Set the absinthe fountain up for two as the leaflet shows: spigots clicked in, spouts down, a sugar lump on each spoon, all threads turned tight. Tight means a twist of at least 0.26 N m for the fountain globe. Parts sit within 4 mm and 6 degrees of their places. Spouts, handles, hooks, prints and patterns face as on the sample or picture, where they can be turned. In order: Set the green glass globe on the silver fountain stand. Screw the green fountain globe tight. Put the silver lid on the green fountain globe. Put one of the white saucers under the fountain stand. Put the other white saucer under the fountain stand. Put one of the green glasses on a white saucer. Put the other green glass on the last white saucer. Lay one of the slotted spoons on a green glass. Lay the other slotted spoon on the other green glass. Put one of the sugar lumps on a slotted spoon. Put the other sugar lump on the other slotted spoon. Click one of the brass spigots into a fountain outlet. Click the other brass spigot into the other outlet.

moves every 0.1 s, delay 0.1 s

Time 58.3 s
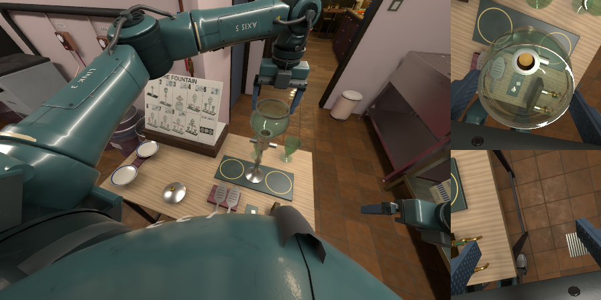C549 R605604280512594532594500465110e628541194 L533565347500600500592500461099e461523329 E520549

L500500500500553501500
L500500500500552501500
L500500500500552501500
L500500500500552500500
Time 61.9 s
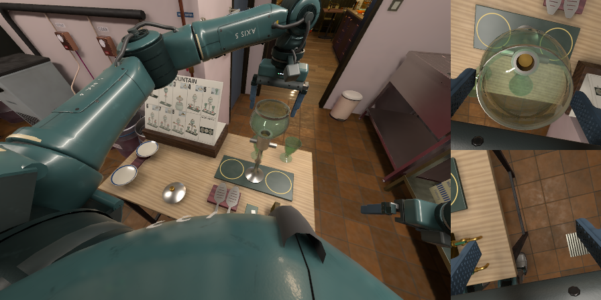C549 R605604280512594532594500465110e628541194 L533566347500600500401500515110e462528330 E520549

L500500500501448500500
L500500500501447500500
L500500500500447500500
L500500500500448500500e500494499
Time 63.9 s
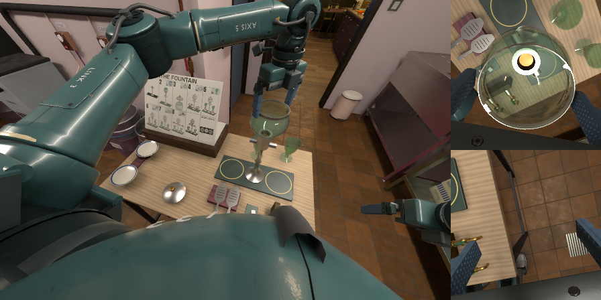C549 R605604280512594532594500465110e628541194 L533566347500600500577500564110e461521329 E520549

L500500500500448500500e499491498
L500500500500454500497
L500500500500464500500
L500500500500478500497
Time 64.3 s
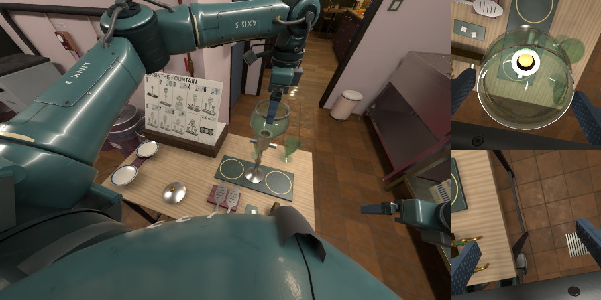C549 R605604280512594532594500465110e628541194 L533566347500600500516500599107e461519328 E520549

L500499500500491500500
L500500499500498500497
hold
L500500500500500500497
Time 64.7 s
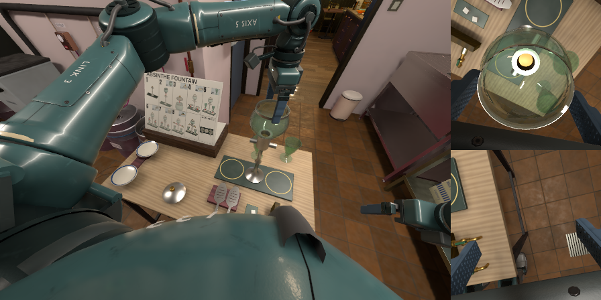C549 R605604280512594532594500465110e628541194 L533566347500600500502500600101e461518328 E520549

hold
L500500499500505500497
L500500500500512500500
L500500500500524500500
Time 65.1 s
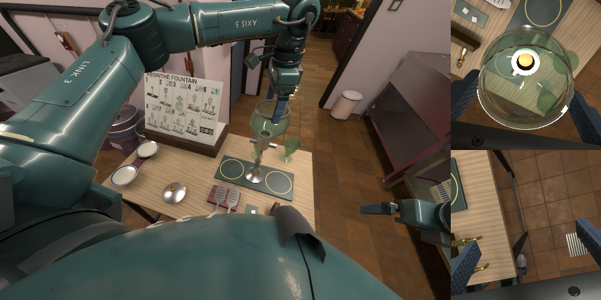C549 R605604280512594532594500465110e628541194 L533566347500600500507500600098e461519328 E520549

L500500500500538500496
L500500499500547500508
L500500499500550501500
L500500499500551501500
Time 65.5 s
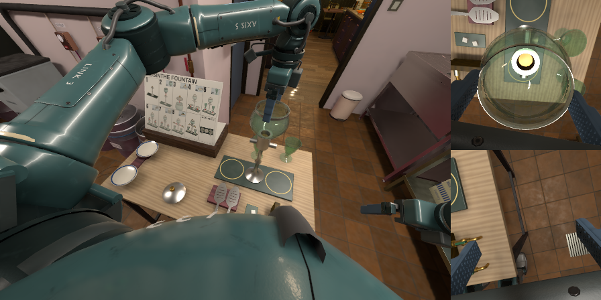C549 R605604280512594532594500465110e628541194 L533566347500600500562500579098e461520328 E520549

L500500499499551500500
L500500499499550501500
L499500499500550501500
L499500499500550501500
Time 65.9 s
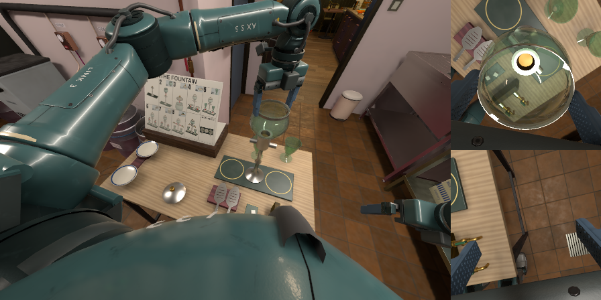C549 R605604280512594532594500465110e628541194 L533566347501600500599499514098e461522329 E520549

L499500499500550501500
L499500499500550501500
L499500499500551501500
L499500499500551501500
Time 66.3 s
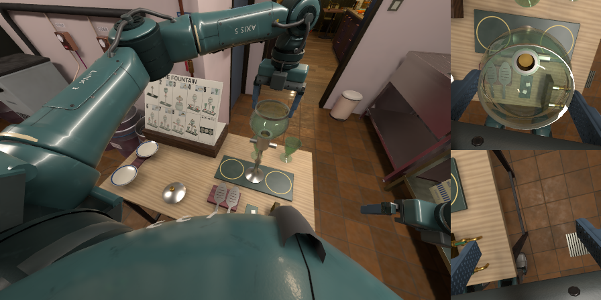C549 R605604280512594532594500465110e628541193 L533566347501600500581499442098e461524329 E520549

L499500499500552501508
L500500500500555500508
L501500500500554500497
L501500500500553500500
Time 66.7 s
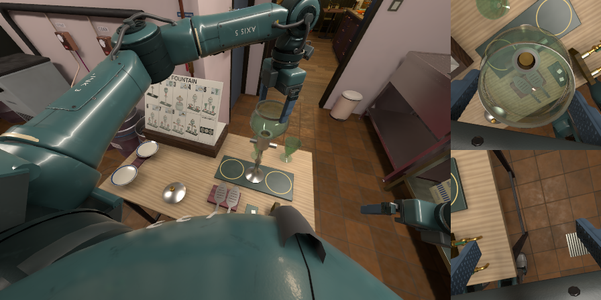C549 R605604280512594532594500465110e628541194 L533566347501600500520500402100e461525329 E520549

L500500500500554501500
L500500499500555500500
L500500499500555500500
L500500499500555500500
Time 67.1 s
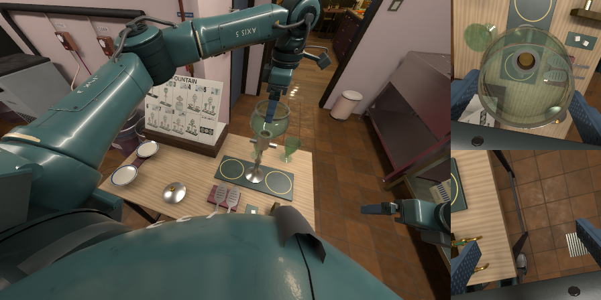C549 R605604280512594532594500465110e628541194 L533566347500600500448500414100e462526330 E520549

L501500499500556500500
L501500498500550501500
L501500497500540500500
L500500499499532500500
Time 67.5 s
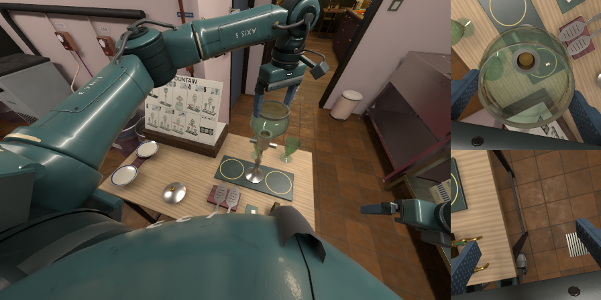C549 R605604280512594532594500465110e628541194 L533566347500600501408500461100e462527330 E520549

L499500500500525500500
L500500499500522500500
L500500499500519501500
L500500499500515500500
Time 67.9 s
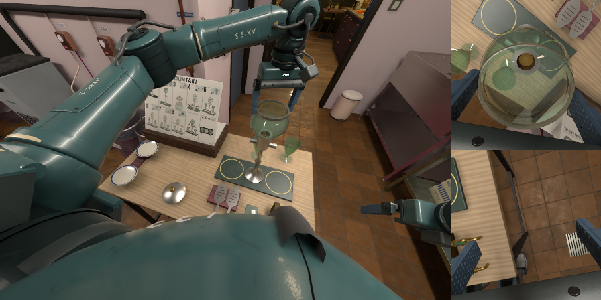C549 R605604280512594532594500465110e628541194 L533567347500600500400500497100e462527330 E520549

L500500500500509500508
hold
hold
hold
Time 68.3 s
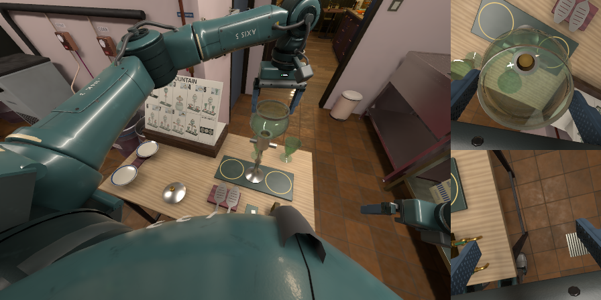C549 R605604280512594532594500465110e628541194 L533566347500600500400500507100e462527330 E520549

hold
L500500500500509500500
L500500500500518500500
L500500499500528501508
L500500499500534500500
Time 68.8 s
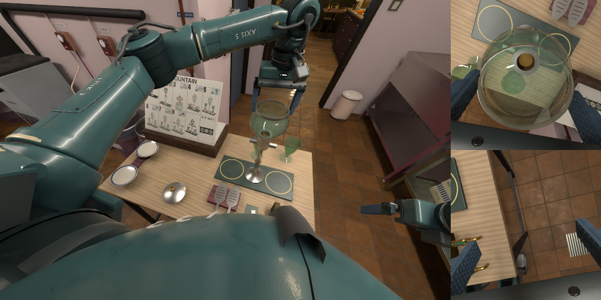C549 R605604280512594532594500465110e628541194 L533566347500600500403500525099e462528330 E520549

L500500499500539500500
L501500500500541501508
L501500500500538500508
L500500499500531500500
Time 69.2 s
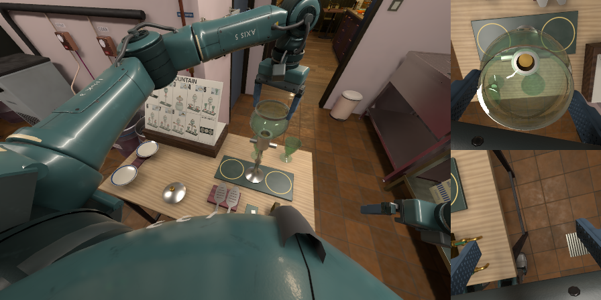C549 R605604280512594532594500465110e628541194 L533566347500600500425500566099e462528330 E520549

L500500499500526501508
L500500499500522501500
L501500499500517500508
L501500499500512500500
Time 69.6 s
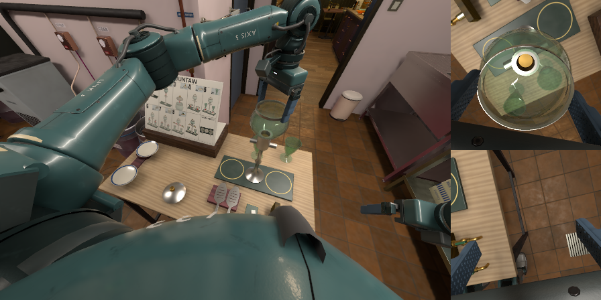C549 R605604280512594532594500465110e628541194 L533567347500600500458500591099e462528330 E520549

L501500499500508500500
hold
hold
hold
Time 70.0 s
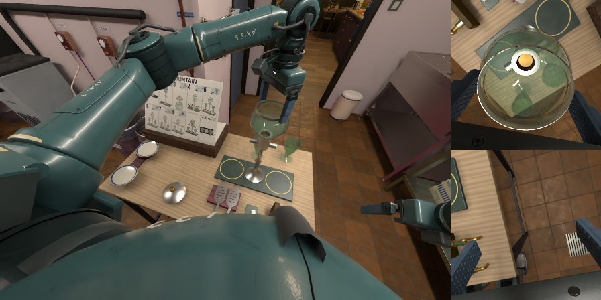C549 R605604280512594532594500465110e628541194 L533567347500600500463500593100e462528330 E520549

hold
L501500499500503500510
hold
hold
hold
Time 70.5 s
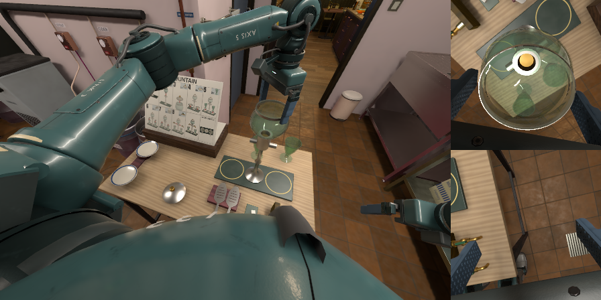C549 R605604280512594532594500465110e628541194 L533566346500600500465500594110e462528330 E520549

hold
hold
hold
L500498500
L500494500
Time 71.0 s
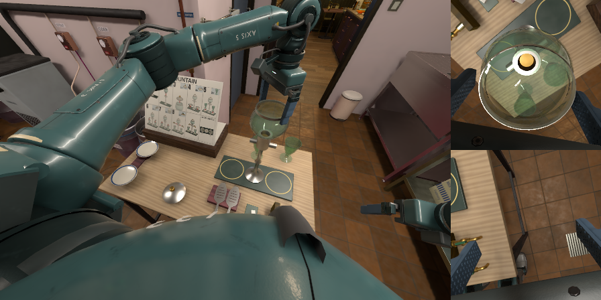C549 R605604280512594532594500465110e628541194 L533566346500600500466500594110e462528330 E520549

L500489500
L499486500
L499485501500497500500
L499484501501494499500
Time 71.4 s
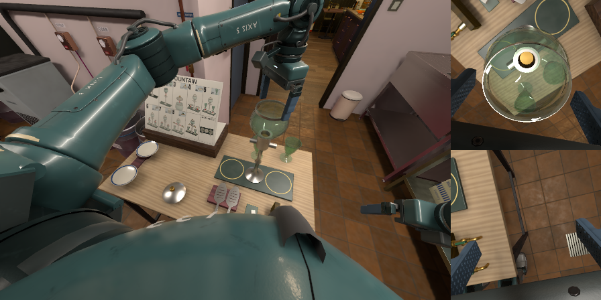C549 R605604280512594532594500465110e628541194 L533562346500600500466500594110e462526329 E520549

L499486500501491497500
L497490500501488496500
L496494500501485495500
L496496500500483494460
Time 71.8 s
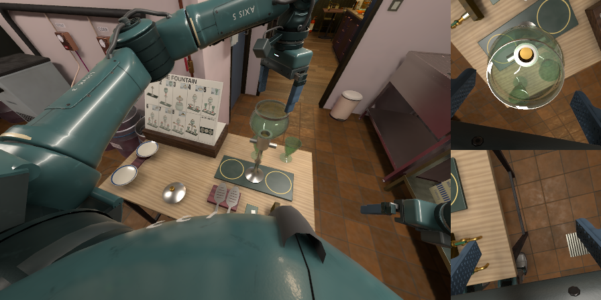C549 R605604280512594532594500465110e628541194 L532557347504600501454501589110e460524329 E520549

L495497500500482494460
L495498499499482494460
L494499499499483494460
L493500499499483494460
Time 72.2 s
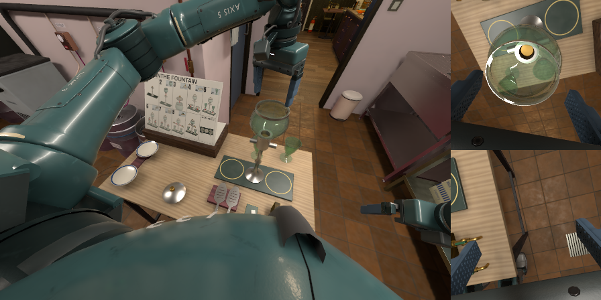C549 R605604280512594532594500465110e628541194 L530555346513599504430507571086e452525331 E520549

L493500499498482495463
L493500498497482495500
L493501498497483494500
L492502498497483494500
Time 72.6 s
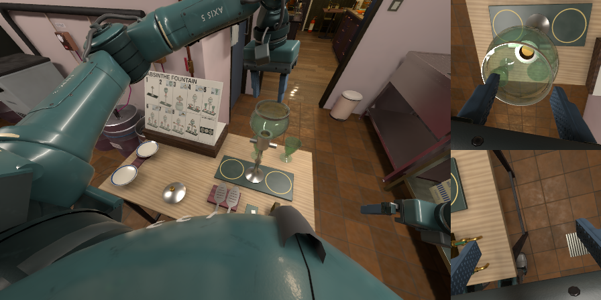C549 R605604280512594532594500465110e628541194 L527555346519598505416514552055e447526331 E520549

L491502498497482495500
L491502498497482495500
L491503499496483495500
L491503499496483495500
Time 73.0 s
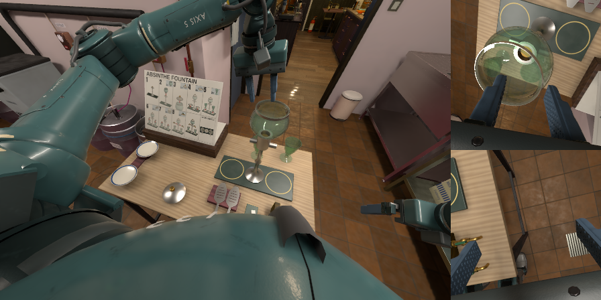C549 R605604280512594532594500465110e628541194 L523556345526596507406523527045e439528331 E520549

L491503499496482495500
L490504498495482495500
L490504498495483495500e483503497
L490505499495483495500e481502496
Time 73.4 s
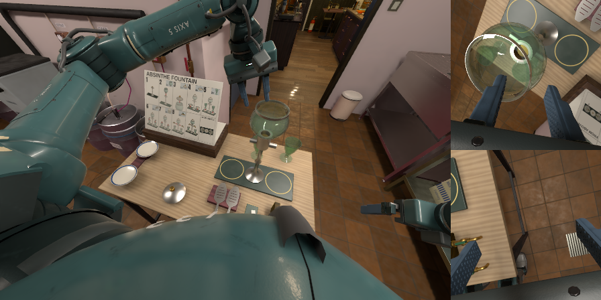C549 R605604280512594532594500465110e628541194 L519557344531595509405531499045e432531330 E520549

L490505499495483495500
L489505498495483496500
L489506499495483496500
L490506499494482496500
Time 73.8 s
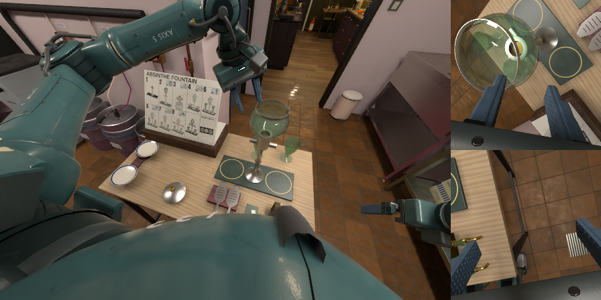C549 R605604280512594532594500465110e628541194 L515559344535593511411537472045e425532329 E520549

L489507499494482496500
L489507499495483496500
L489507499495483496500
L489508499494483496500
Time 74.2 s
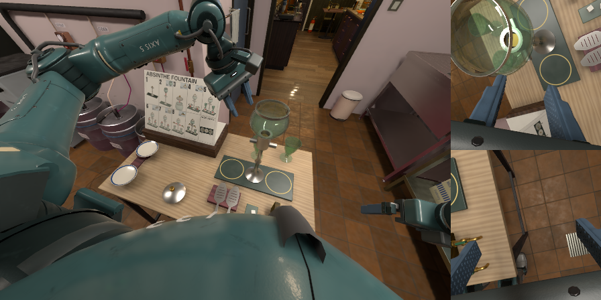C549 R605604280512594532594500465110e628541194 L509563343539591513427539444045e417535326 E520549

L488509499494483496500
L488509499494483496500
L488509500495482496500
L488510499495482497500
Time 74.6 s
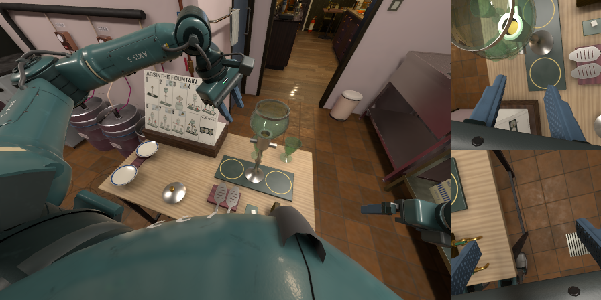C549 R605604280512594532594500465110e628541194 L504567343540590516447537424045e410538323 E520549

L488510499494483497500
L488510499494483497500
L487511499494483497500
L487512499494482497500
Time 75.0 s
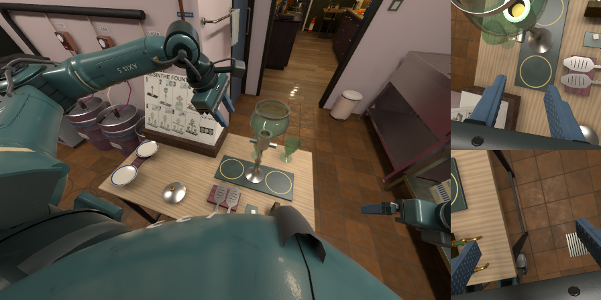C549 R605604280512594532594500465110e628541194 L500571343540590518468533411045e406539321 E520549

L487512499495482497500
L487513499495483497500e488501491
L486513499495483497500
L486513498495482497500
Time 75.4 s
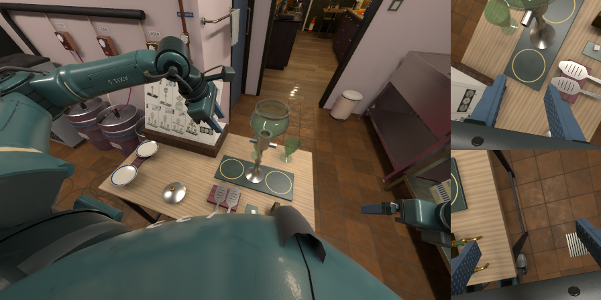C549 R605604280512594532594500465110e628541194 L493577342539589522498525403045e398541316 E520549

L486514498494482497500
L486515498495482498500
L486515498495482498500
L485516497495482498500
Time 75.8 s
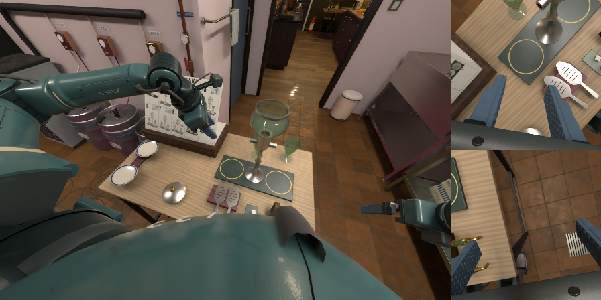C549 R605604280512594532594500465110e628541194 L488582342536590525523518404045e395542312 E520549

L485517497495482498500
L484517497495482498500
L484518496495483498500
L484518496496482499500
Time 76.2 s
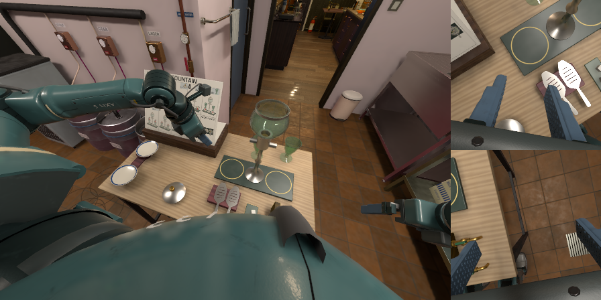C549 R605604280512594532594500465110e628541194 L480591340532591528552508415045e389544307 E520549

L483519495496482499500
L483520495496482499500
L482521495496482499500
L482522494496482499500
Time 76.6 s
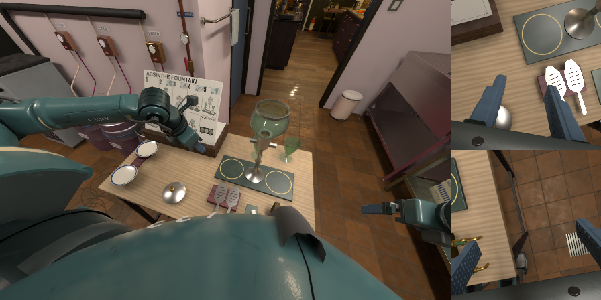C549 R605604280512594532594500465110e628541194 L472599338525592530573503432045e386546303 E520549

L482523493497481499500
L482523492497481500500
L480524492497482500500
L480525491497482500500
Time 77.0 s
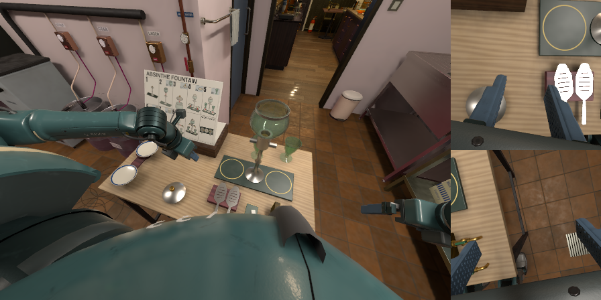C549 R605604280512594532594500465110e628541194 L464610335517593532589499455045e383547299 E520549

L479526490497482500500
L478528489498481500500
L478529488498481500500
L478530486498482501500
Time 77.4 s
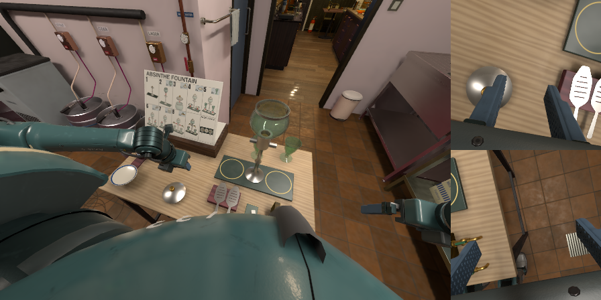C549 R605604280512594532594500465110e628541194 L455622331508594532598498482045e381548295 E520549

L477530486498482502500e499502498
L478530487498483502500
L482527489499485501500
L485524490499488501500
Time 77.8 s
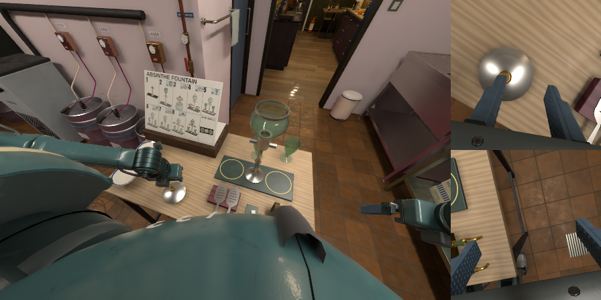C549 R605604280512594532594500465110e628542194 L445635325498595531600500509045e381551294 E520549

L490517494499492501500
L494511497499496500500
hold
L499501500
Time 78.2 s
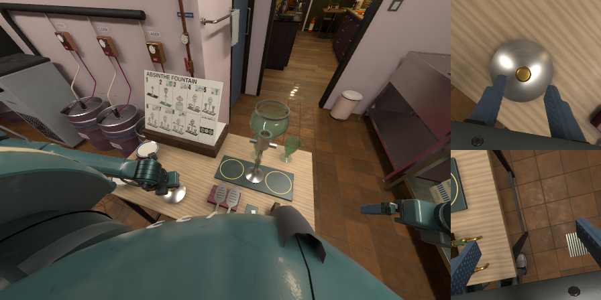C549 R605604280512594532594500465110e628541194 L441642323494595529598500519045e381552294 E520549

hold
hold
L500503501
L500508503
L499514504
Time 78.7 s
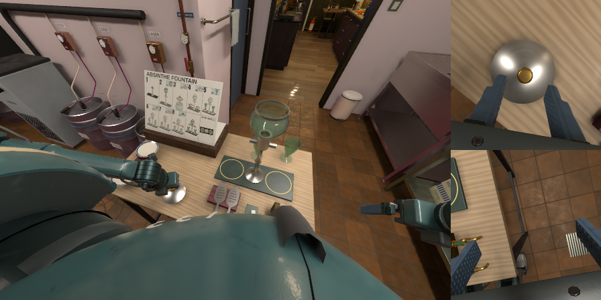C549 R605604280512594532594500465110e628541194 L441643324494595529598500519045e381552294 E520549

L498517505
L498518505
L499516505
L499511504
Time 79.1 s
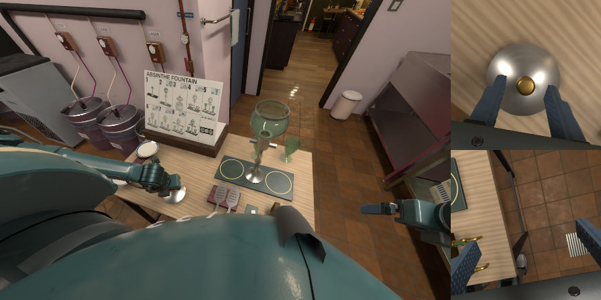C549 R605604280512594532594500465110e628541194 L440650326494595529598500519045e383555296 E520549

L499506502
L500503500
L500501500
hold
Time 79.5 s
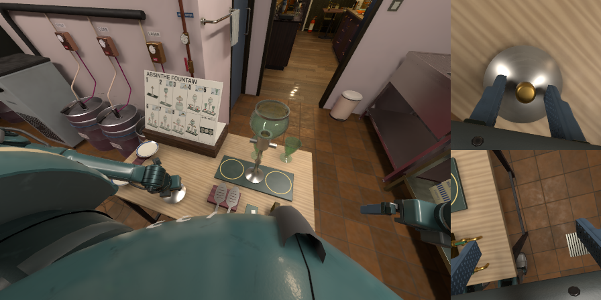C549 R605604280512594532594500465110e628541194 L440653327494595529598500519045e384557297 E520549

L500500500500499501472
hold
L500500501500500500500
hold
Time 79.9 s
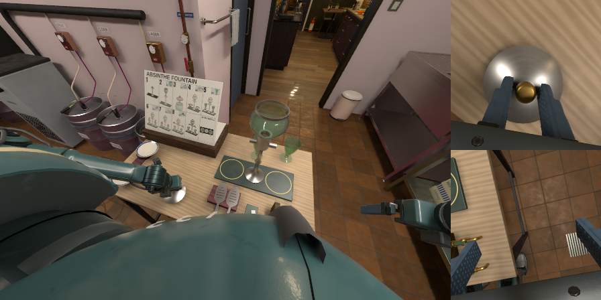C549 R605604280512594532594500465110e628541194 L440653327493595529598501519021e384557297 E520549

L500500500
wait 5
L500499500
L500496500
L501491501
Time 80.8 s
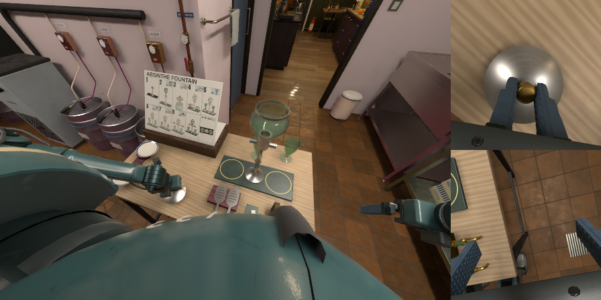C549 R605604280512594532594500465110e628541194 L440653327494595529598501519020e384557297 E520549

L504483501500501500500
L508475502500502500500
L513466505500504500500
L518459507500505500500
